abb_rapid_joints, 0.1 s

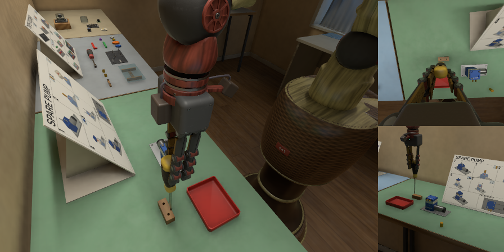R joints -2 17 37 65 0 57 6, 708 25 209, 7 0 -100, -7 -100 -1, 31. Torso joints 260. Camera 835 240 533, -44 -62 -66, -85 53 6
MoveAbsJ [-2.0,16.9,36.9,65.1,0.2,56.8,6.0], vmax, fine, tool0;
g_MoveTo 30.9;
Set_torso [260.4];

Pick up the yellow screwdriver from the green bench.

MoveAbsJ [-2.4,16.4,37.3,65.6,-0.5,55.7,6.8], vmax, fine, tool0;
g_MoveTo 26.5;
